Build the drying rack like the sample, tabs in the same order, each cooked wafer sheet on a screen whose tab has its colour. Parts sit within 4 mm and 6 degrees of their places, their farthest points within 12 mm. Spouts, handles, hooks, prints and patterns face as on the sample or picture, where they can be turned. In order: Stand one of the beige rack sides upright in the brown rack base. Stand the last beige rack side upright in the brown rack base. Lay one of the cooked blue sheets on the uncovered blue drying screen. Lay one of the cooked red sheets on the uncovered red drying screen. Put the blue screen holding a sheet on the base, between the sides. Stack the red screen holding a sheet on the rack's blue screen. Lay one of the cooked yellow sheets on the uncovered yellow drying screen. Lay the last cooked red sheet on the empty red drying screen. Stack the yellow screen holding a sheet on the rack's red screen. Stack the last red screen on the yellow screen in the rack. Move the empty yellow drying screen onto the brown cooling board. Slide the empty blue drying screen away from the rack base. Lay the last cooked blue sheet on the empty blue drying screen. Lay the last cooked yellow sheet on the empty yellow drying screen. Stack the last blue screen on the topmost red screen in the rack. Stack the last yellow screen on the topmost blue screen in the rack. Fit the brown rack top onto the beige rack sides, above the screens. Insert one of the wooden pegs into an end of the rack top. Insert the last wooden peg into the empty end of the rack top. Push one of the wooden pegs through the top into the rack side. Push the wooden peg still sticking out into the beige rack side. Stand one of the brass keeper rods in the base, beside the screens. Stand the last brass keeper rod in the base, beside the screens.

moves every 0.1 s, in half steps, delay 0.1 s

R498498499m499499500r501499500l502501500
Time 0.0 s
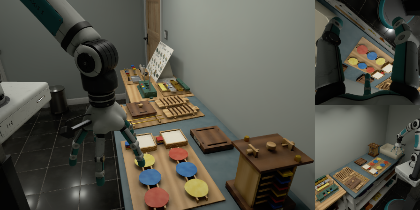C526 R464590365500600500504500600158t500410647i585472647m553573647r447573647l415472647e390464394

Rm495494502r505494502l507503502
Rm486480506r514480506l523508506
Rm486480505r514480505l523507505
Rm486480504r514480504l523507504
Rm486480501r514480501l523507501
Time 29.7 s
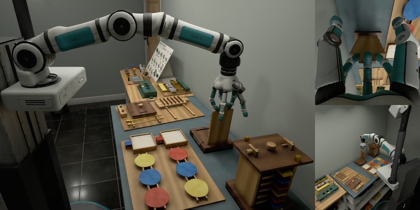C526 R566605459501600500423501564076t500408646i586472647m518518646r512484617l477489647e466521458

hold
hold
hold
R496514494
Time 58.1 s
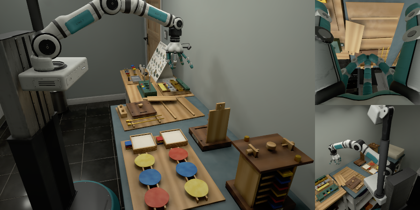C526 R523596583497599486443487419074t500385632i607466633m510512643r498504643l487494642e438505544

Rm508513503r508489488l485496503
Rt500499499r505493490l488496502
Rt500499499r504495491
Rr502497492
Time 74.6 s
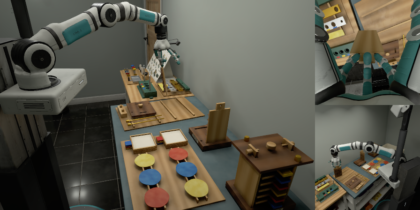C526 R507592592507600501414506449090t500378626i611464630m516519648r507490627l475489648e437516514

R530492460503556499500
R530492460503558499500
R528492460503558499500
R529494458503556499500
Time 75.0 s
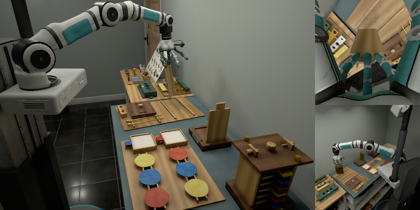C526 R514592585507600500402507483089t500378626i611464630m516519648r507490627l475489648e440515511

R529494458503556499500
R527496457503556499500
R527496459503556499500
R525496458503558499500
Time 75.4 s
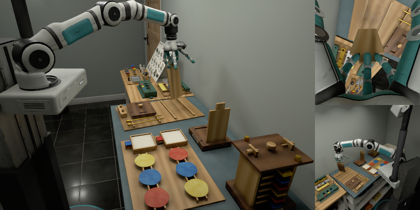C526 R522591576507600498405507531089t500378626i611464630m516519648r507490627l475489648e443514507

R525496456503558499500
R525496456501556498500
R526496454501556498500
R524498455503558499500
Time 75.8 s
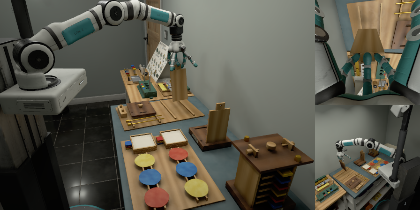C526 R528591567507600497427507568089t500378626i611464630m516519648r507490627l475489648e446513504

R524498455503558497500
R522496455501556496500
R522494455501556498500
R522496455503556499500
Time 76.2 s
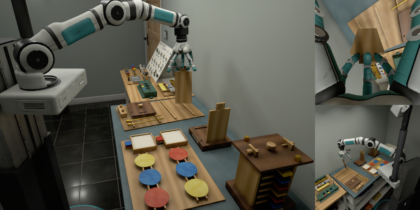C526 R533591559507600496457506590089t500378626i611464630m516519648r507490627l475489648e449512500

R522498453503558497500
R521496452501558496500
R518496453501556496500
R518496453501556496500
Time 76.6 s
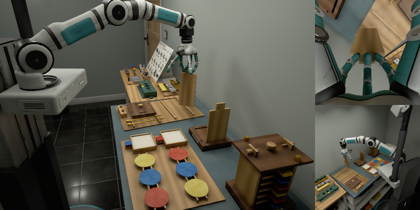C526 R540591549506600495504505600089t500378626i611464630m516519648r507490627l475489648e451512496

R518496453501558496500
R517498451503558499500
R516498453503556499500
R516496453501556496500
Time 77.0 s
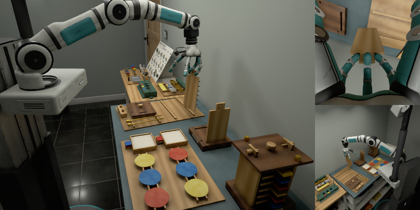C526 R544591540506600494541504591089t500378626i611464630m516519648r507490627l475489648e454511492

R514496452501556496500
R514496452501558496500
R515498450501558496500
R514500452501556496500
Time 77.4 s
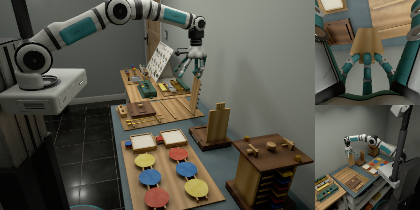C526 R548591529505600493579501562089t500378626i611464630m516519648r507491627l475489648e456510488

R512502451501556496500
R511502450501556496500
R511502450500558496500
R511504450500558496500
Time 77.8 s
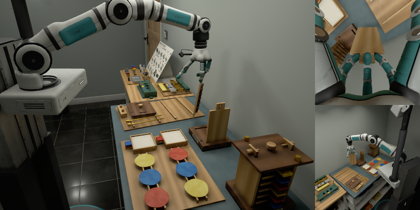C526 R552592519504600492597498524089t500378626i611464630m516519648r507491627l475489648e457510483

R511506450501556496500
R509508450501556496500
R508508452500556494500
R507508453500554494500
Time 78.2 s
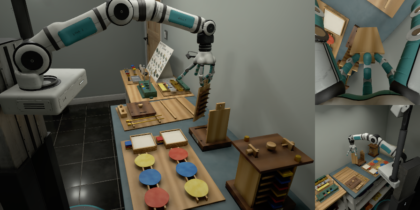C526 R555594509503600491598495481089t500378626i611464630m516519648r507491627l475489648e459510479

R506506457501550496500
R504506461501542498500
R501506468499534497500
R500504477499526497500
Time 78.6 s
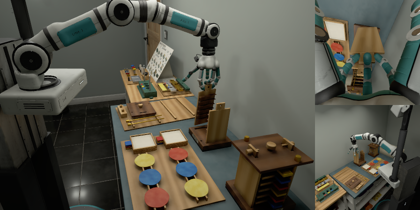C526 R557596500502600490584493447089t500378626i611464630m516519648r507491627l475489648e460510475

R498500482501518498500
R497498490501510498500
hold
R498496499
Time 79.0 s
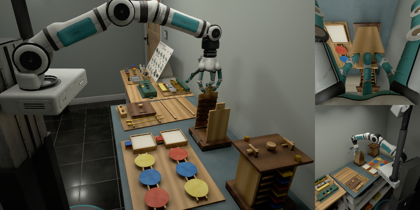C526 R557598496502599490575492435089t500378625i611464630m516519648r507491627l475489648e461510474

hold
R497498497
R496500494
R497502492
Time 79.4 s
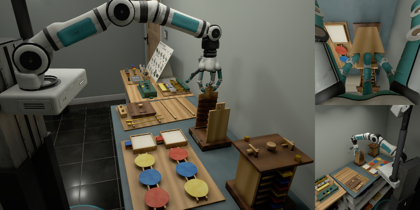C526 R558598497502599490575492435089t500378625i611464630m516519648r507491627l475489648e461510474

R497502492
R496502494
R495500496
hold
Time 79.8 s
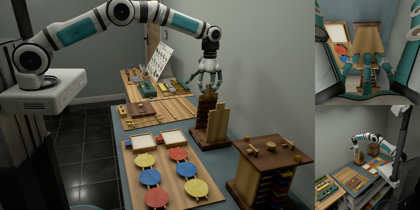C526 R557599496502599490576492435089t500378625i611464630m516519648r507491627l475489648e461510474

hold
hold
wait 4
R496498499500502500500
hold
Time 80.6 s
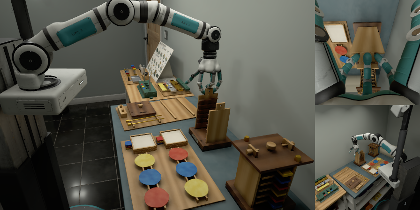C526 R557599496502599490576492435089t500378625i611464630m516519648r507491627l475489648e461510474

hold
R497498497
R497500497
R497502497
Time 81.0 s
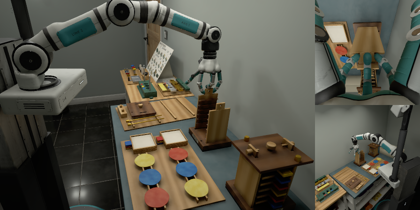C526 R557599496502599490575492434089t500378625i611464630m516519648r507491627l475489648e461510474

R496502499
R496502499
hold
R497500497
hold
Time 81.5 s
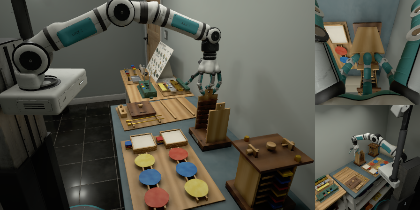C526 R557600496502599490575491434089t500378625i611464630m516519648r507491627l475489648e461510474

Rr500500499
Rr503496490
Rr505494488
Rr504495491
Rr502497494
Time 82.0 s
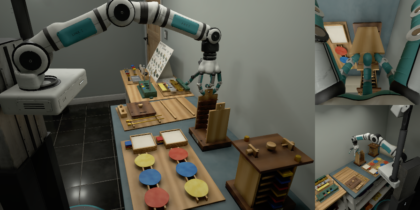C526 R557600495502599490575492434093t500378625i611464630m516518648r510486617l475489648e461511474

Rr501498497
hold
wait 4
R496500505506498500500
R496500511512496502500
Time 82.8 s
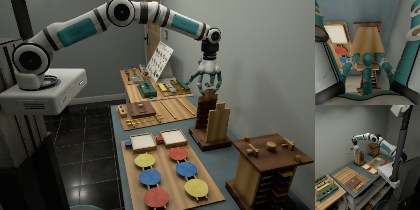C526 R557600495502599490575492434095t500378625i611464630m516518648r512484613l475489648e461510474

R493502512516496504500
R496502511514498503500
R495502507
R497502501504500501500
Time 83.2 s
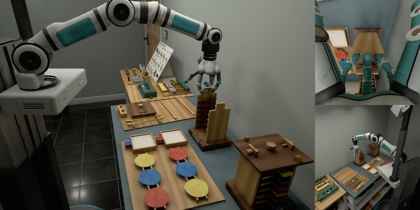C526 R556600499500600499577499436095t500378625i611464630m516518647r512484613l475489648e461510473

R496502499
hold
hold
R496502499
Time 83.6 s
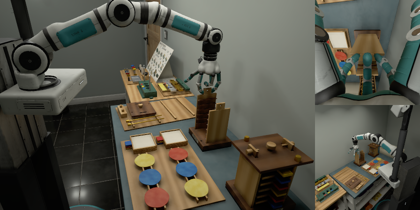C526 R556600499500600500577500436095t500378625i611464630m516518647r512484613l475489648e462511472

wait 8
Rr501498490
hold
Rr501499490
Rr500500491
Rr500500492
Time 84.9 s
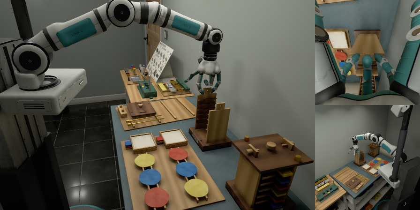C526 R556600499500600500577500436096t500378625i611464630m516518647r513482604l475489648e462511472

Rr500501492
hold
hold
hold
R496512499
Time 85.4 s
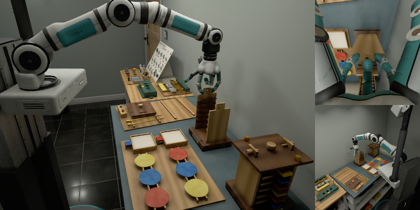C526 R556601499500600500577500436096t500378625i611464630m516518647r513483594l475489648e462511472

R496522499
R497528497
R497530497
R495534496
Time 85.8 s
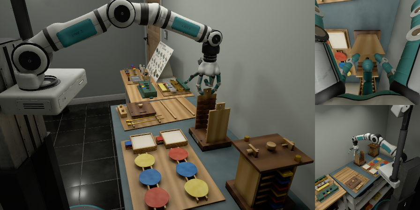C526 R557602499500600500577500436096t500378625i611464630m517518647r513483594l476489647e462512473

R494538498
R494540498
R494536498
R494516498
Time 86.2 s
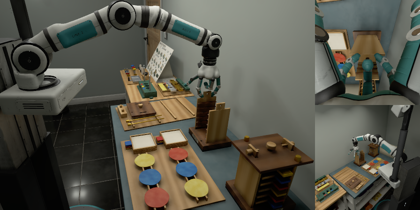C526 R557606499500600500577500436096t500378625i611464630m517517647r513483594l476488647e463514473

R496502499l511508495
R496500499
R497500497
hold
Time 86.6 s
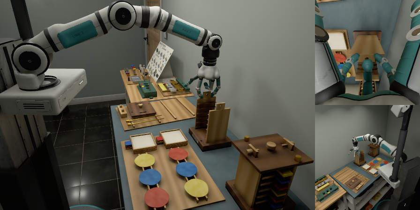C526 R557606499499600500577500436095t500378625i611464630m516517646r513483594l475488647e463514473

hold
Rm501504499l494498500
Rm506508499l488496500
Rm506508498l489496499
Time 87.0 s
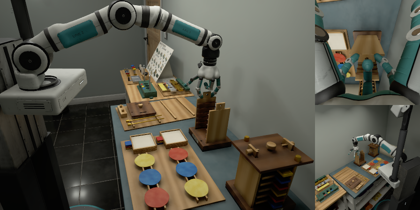C526 R557606499499600500577501436096t500378625i611464630m516518647r513483594l474487647e463513473

R496498499m507508499l488496500
R496498499m504505501l490497501
Rm501501501l495498502
Rm499499501l503501503
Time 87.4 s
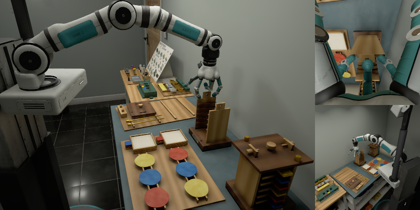C526 R556607499499600500577501436103t500378625i611464630m523527645r513483594l463483646e463513473

Rm498498501l509503502
Rm499499501l509503502
Rl512504500
Rl514505498
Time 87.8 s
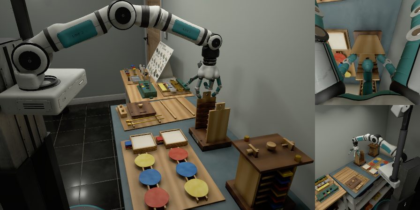C526 R556606499499600500577501436102t500378625i611464630m522526647r513483594l467485649e463513473

Rl514505495
R498500499l508503495
R498480499l498500497
R498456499l490498498
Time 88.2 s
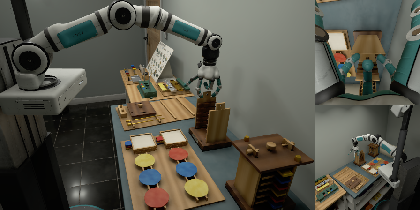C526 R556606499499600500577501436102t500378625i611464630m522525647r513483594l477488646e463513473

R497442497l489498499
R495448496l489498501
R497468497m499501500l496501502
Rm498502500l500502502
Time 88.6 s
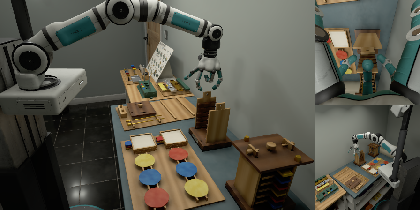C526 R556596499500600500577500436102t500378625i611464630m522525647r513483594l465486645e461509472

Rl502503501
hold
Rm500501500
Rt500503503m505507502r496505517l490497503
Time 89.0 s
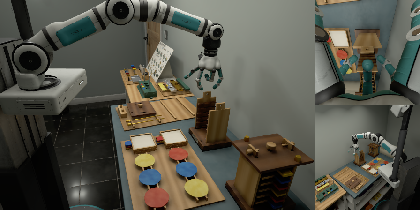C526 R556596499499600500577501436102t500378625i611464630m520527647r513483594l466489647e461509472

Rt500513511i502499499m515521504r479529547l464489504
Rt500523518m524534503r455562556l440481494
Rt500528518m525535499r443579537l435479481
Rm519527495r452565510l454485479
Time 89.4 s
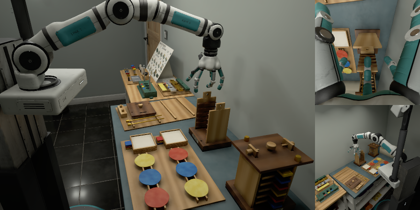C526 R556596499499600500577501436114t500394639i613463629m538552652r486520647l423475649e461509472

Rr471538494
Rt500504501r488516494l491497493
Rl496499496
R495498496500498500500t500506500m500499500r500501499
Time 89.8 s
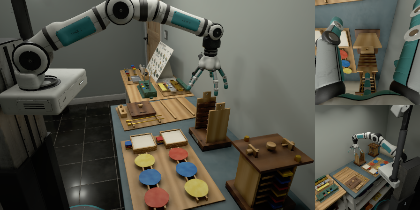C526 R556596499499600500577501436158t500410647i613463629m552572647r448571647l389464630e461509472

R489500483500496500500t500510500m497496500r503496500
R481502467500494500500t500512500m495493500r505493500
R465504446500490500500t500510500m494492500r506492500
R452506430500486500500t500507500m494492500r506492500
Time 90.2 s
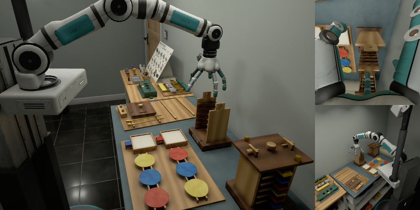C526 R554596494499600500579501438145t500422647i613463629m548566647r452566647l388464629e460506471

R438510416501484498500t500505500m494492500r506492500
R428514410500480500500t500504500m494491500r506492500
R421516403500478500500t500505500m494491500r506491500
R421518399500476500500t500506500m494491500r506491500
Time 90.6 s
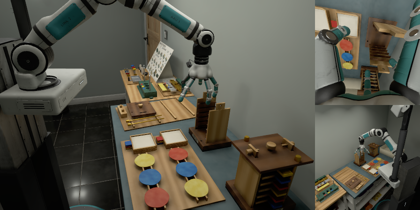C526 R541599476500600500586500450124t500429647i613463629m541556647r459556647l387464629e452492463

R422520395500474500500t500507500m493491500r506491500
R425522394499472502500t500507500m493491500r506491500
R422522395499470502500t500507500m494493500r506492500
R418522400499470502500t500508500m497496500r503497500
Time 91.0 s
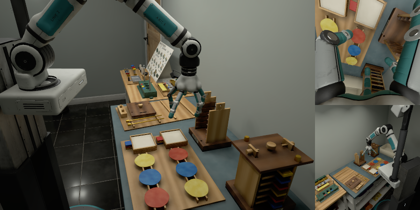C526 R525604454500600501595500468101t500437647i613463629m533546647r466546647l387464629e444482453

R412522406500470500500t500508500m498497500r502497500
R409522409498468499500t500499500m500499500r501499500
R405522414498466499500t500507499i498501502m495493499r505492499l501500501
R404522416499466502500t500502500i500500501m500499500r500499500l499500500
